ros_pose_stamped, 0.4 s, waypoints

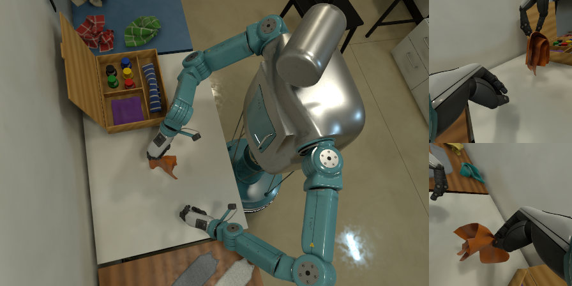R 512 38 204, 0 1 -100, 87 49 0, 0, tips 12 36 125, 18 50 125, 5 51 125. L 433 236 112, 4 -53 -85, -96 21 -17, 5, tips 15 -37 124, 21 -56 126, 4 -57 125. Base. Camera 531 404 1275, -20 -33 -92, -96 23 12
right_pose: {position: {x: 0.5125, y: 0.0381, z: 0.2043}, orientation: {x: -0.507, y: -0.862, z: -0.002, w: 0.003}}
right_gripper: {position: 0.0000}
right_thumb: {thumb_x: 0.0120, thumb_y: 0.0355, thumb_z: 0.1247}
right_index: {index_x: 0.0176, index_y: 0.0496, index_z: 0.1249}
right_middle: {middle_x: 0.0051, middle_y: 0.0515, middle_z: 0.1252}
left_pose: {position: {x: 0.4330, y: 0.2358, z: 0.1121}, orientation: {x: 0.583, y: -0.765, z: 0.229, w: 0.150}}
left_gripper: {position: 0.0049}
left_thumb: {thumb_x: 0.0149, thumb_y: -0.0368, thumb_z: 0.1244}
left_index: {index_x: 0.0210, index_y: -0.0565, index_z: 0.1257}
left_middle: {middle_x: 0.0043, middle_y: -0.0569, middle_z: 0.1249}
base: {forward: 0.0000, left: 0.0000, turn_left: 0.000}

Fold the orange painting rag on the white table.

right_pose: {position: {x: 0.5139, y: 0.0423, z: 0.2098}, orientation: {x: -0.607, y: -0.795, z: -0.001, w: 0.002}}
right_thumb: {thumb_x: 0.0173, thumb_y: 0.0575, thumb_z: 0.1164}
right_index: {index_x: 0.0194, index_y: 0.0373, index_z: 0.1198}
right_middle: {middle_x: 0.0050, middle_y: 0.0450, middle_z: 0.1220}
left_pose: {position: {x: 0.4330, y: 0.2358, z: 0.1122}, orientation: {x: 0.584, y: -0.764, z: 0.230, w: 0.149}}
left_gripper: {position: 0.0051}
left_thumb: {thumb_x: 0.0150, thumb_y: -0.0367, thumb_z: 0.1243}
left_index: {index_x: 0.0210, index_y: -0.0564, index_z: 0.1257}
left_middle: {middle_x: 0.0043, middle_y: -0.0569, middle_z: 0.1248}
base: {forward: 0.0000, left: 0.0001, turn_left: 0.000}
